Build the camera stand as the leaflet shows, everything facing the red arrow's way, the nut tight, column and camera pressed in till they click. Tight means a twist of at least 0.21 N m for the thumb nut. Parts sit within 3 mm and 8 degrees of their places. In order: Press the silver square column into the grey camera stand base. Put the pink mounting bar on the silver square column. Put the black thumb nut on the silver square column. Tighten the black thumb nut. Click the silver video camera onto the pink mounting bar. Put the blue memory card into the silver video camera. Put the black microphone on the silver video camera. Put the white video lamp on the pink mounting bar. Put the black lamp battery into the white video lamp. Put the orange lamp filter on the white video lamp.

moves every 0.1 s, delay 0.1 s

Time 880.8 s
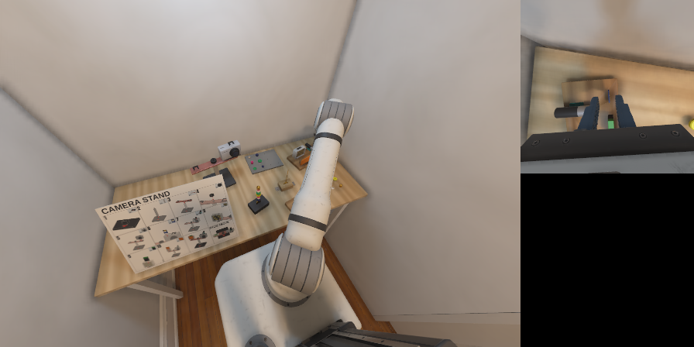C550 R599678449521597515557500418026e557574365

R501510499
R502520499
R502524499500501500500
R501519500
R500510500
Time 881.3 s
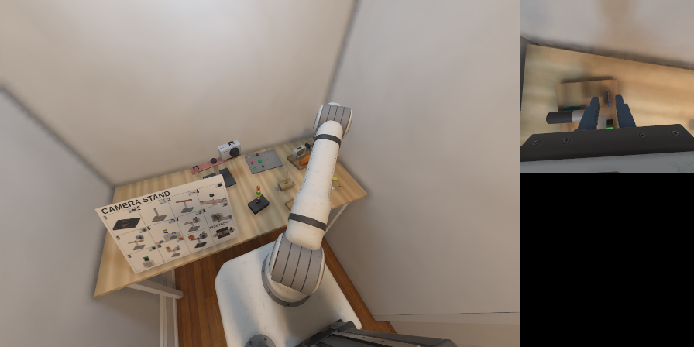C550 R599685448521597514556500417026e558579366

R500503500
hold
hold
R500500500500500500474
hold
hold
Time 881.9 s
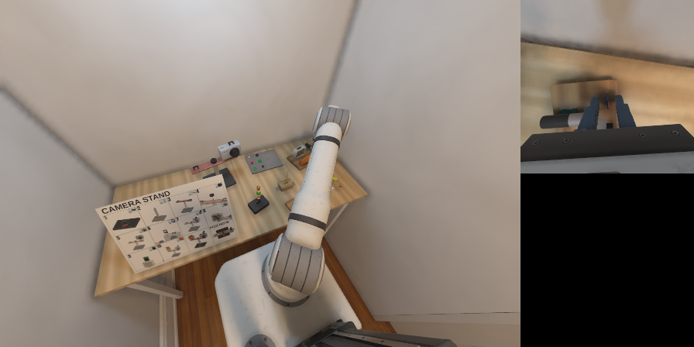C550 R599687448522597514556500417020e558580367

hold
hold
hold
R500498500
R500492500
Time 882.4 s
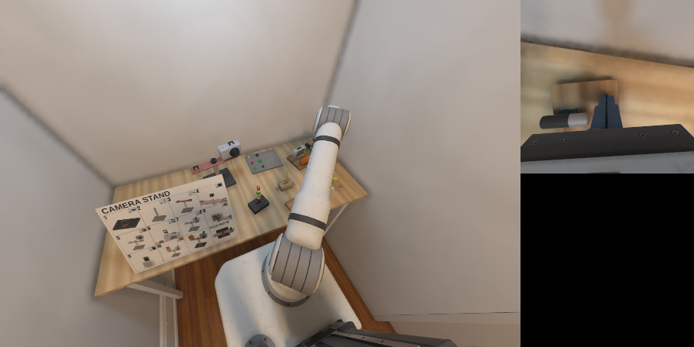C550 R599687448522597514556500417001e558580367

R500484500
R500479499
R500479499
R500487499
R500495500
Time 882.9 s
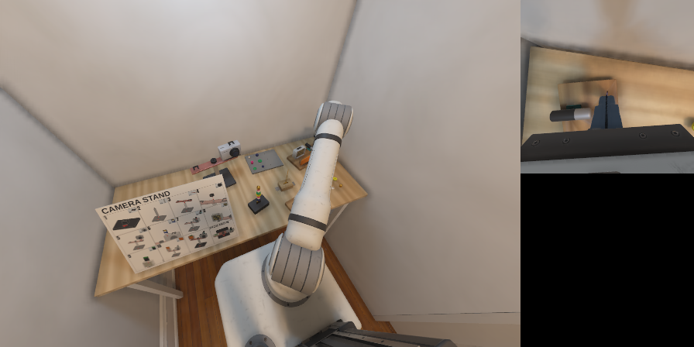C550 R599679448522597514556500417001e557575365

hold
hold
R498488500
R494476500
R481467498
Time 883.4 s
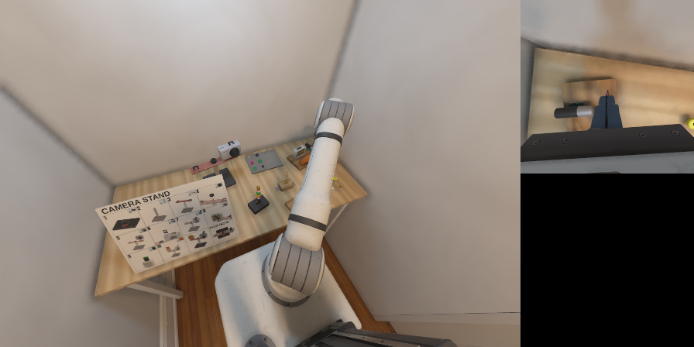C550 R599675448522597514556500417001e557574364

R468466494500501500500
R456467490
R449471485
R447474483
R446476482500501501500
